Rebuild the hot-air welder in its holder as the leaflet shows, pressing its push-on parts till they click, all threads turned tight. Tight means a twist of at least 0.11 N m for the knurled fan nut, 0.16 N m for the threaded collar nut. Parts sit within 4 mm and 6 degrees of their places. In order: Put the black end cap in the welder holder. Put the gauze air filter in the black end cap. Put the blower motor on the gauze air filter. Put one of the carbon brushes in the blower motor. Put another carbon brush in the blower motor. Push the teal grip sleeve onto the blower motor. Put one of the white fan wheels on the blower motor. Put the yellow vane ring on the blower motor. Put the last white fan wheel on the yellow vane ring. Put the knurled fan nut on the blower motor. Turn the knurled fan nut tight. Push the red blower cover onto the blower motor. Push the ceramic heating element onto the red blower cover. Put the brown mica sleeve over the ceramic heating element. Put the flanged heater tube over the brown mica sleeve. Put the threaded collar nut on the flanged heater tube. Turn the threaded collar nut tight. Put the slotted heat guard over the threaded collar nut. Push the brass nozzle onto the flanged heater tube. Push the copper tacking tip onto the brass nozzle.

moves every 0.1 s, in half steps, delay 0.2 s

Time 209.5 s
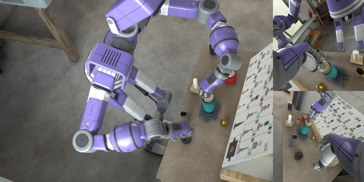C555 R472831401500600500591500541059t515510624i524584626m506583625r490540566e378790385 L506834453496600498598504517006t515464624i523443625m506443625r490459566e515778521

L503492502502518497500
L501484503501492498500
L500488500500468500500i499501500m500500499
L500496500500440500500i499503499m500501499e518500561
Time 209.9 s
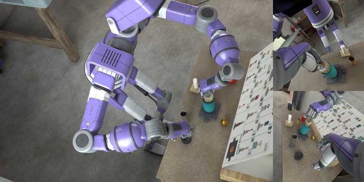C555 R473831401500600500591500541059t515510624i524584626m506583625r490540566e378790385 L506832453497600500600503492009t515464625i525440626m506441626r490459566e514777517

L499500502500414500500i499503499m500502499
L501500503500400500500
L501500503500396500500e512492603
L499500502498400499500
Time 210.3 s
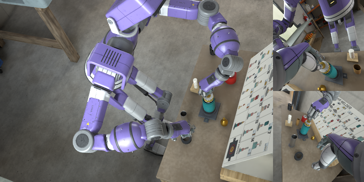C555 R473831401500600500591500541059t515510624i524584626m506583625r490540566e378790385 L506832453498600500591502541007t515464625i524442625m506442625r490459566e518778534

L497498501497410501500
L497498501497414501500
L497500501499420502500e499484535
L497500501499424502500e494528525
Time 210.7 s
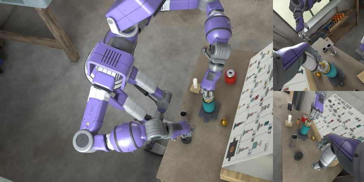C555 R472831401500600500591500541059t515510624i524584626m506583625r490540566e378790385 L506832453499600498541502591007t515464625i524442625m506443625r490459566e519772549

L497502501500420500500e487568513
L500502500501412498500
L499500497499400497500
L500500496499396497500
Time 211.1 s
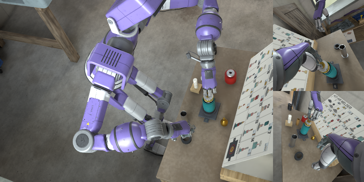C555 R472831401500600500591500541059t515510624i524584626m506583625r490540566e378790385 L506832454500600498484502599007t515464625i524442625m506443625r490459566e517782551

L499504497498402499500
L501506498499422497500e491522432
L500508500501448498500
L500504500503474499500
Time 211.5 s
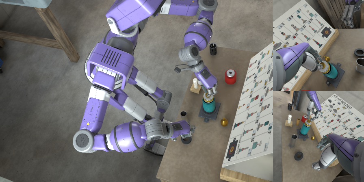C555 R472831401500600500591500541059t515510624i524584626m506583625r490540566e378790385 L506832453501600497423503564007t515464625i524442625m506443625r490459566e515790539

L499502502
hold
hold
hold
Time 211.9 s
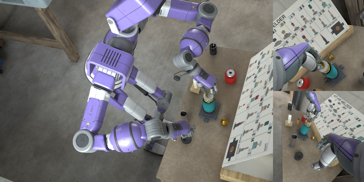C555 R472831401500600500591500541059t515510624i524584626m506583625r490540566e378790385 L506833453502600498413503549007t515464625i524442625m506443625r490459566e515790535

L500514500
L500526500500504500500
L500520500500522500500e503496521
L501518503502544501500m500499501e509484541
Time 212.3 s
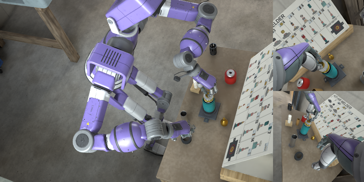C555 R472831401500600500591500541059t515510624i524584626m506583625r490540566e378790385 L506834453503600498414504551006t515464625i524442625m506443625r490459566e514791536

L501520503502572501500e511476564
L502520504502592501500t500501500e510466573
L502520504502602501500m501497502
L502520504501602503500i499501500e509448537
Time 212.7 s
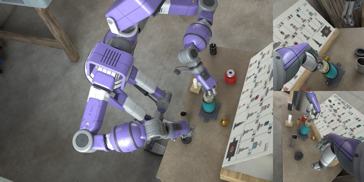C555 R472831401500600500591500541059t515510624i524584626m506583625r490540566e378790385 L506834453502600498448503585005t515463624i524442625m506444624r490459566e517784547

L502520504501590503500t500501500e509450515
L503520502501580503500
L505520503501574503500m500495503
L505520503502576501500
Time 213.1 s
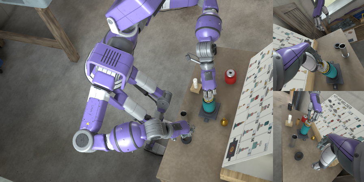C555 R472831401500600500591500541059t515510624i524584626m506583625r490540566e378790385 L506834453500600497513502599005t515464624i523443625m506445624r490459566e519773550

L503518502502580501500m500494503
L502520501501586503500
L502520501501598503500m501493504
L502520501502604501500i500501500
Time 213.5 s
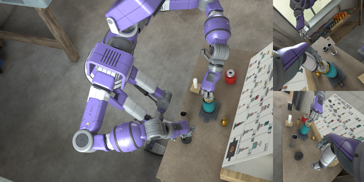C555 R472831401500600500591500541059t515510624i524584626m506583625r490540566e378790385 L506834453498600498566503575005t515464624i523442625m506445624r490459566e519777542

L500520500503606499500t500501501m501492504
L500518500503592499500
L500518500502572501500m501491504e478496419
L500510500502546501500m501491504
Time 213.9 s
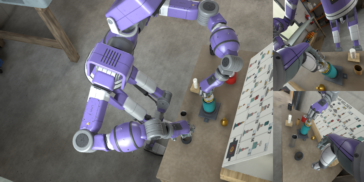C555 R472831401500600500591500541059t515510624i524584626m506583625r490540566e378790385 L506834453497600499599503512005t517463624i523442626m506445624r490459566e515779522

L500496500501522498500t496502500i500502499m501490504
L499490502t495503501
L499492502t498501500i500502499m500493503
L500496500m499503499
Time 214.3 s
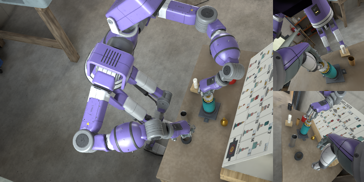C555 R473831401500600500591500541059t515510624i524584626m506583625r490540566e378790385 L506833453497600500599503490009t515464625i523443625m507437628r490459566e514777516

Lt501499499i500499500m499507497
hold
L500500500500488500500t501505500i500494500m500498498
L500500500500464500500t500511500i500489500m500490499
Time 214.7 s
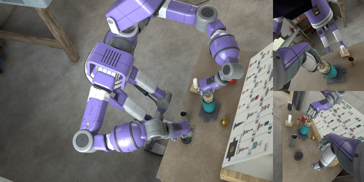C555 R472831401500600500591500541059t515510624i524584626m506583625r490540566e378790385 L506832453497600500599503490007t515464624i524443625m506441626r490459566e514777516

L501502503500434500500t500511501i500488501m500489500e520508565
L501502503500406500500t500508500
L501500503500392500500e519498612
L499498502499390502500i500499500
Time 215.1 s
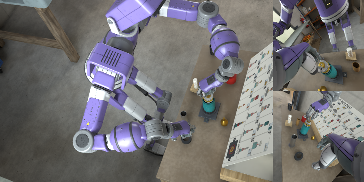C555 R472831401500600500591500541059t515510624i524584626m506583625r490540566e378790385 L506833453498600500593502536029t515475625i524431626m506431625r490459566e517778529

L499498502497394501500e508468591
L497500501497412501500
L497500501499424502500e503456535
L497500501500428500500e500484526
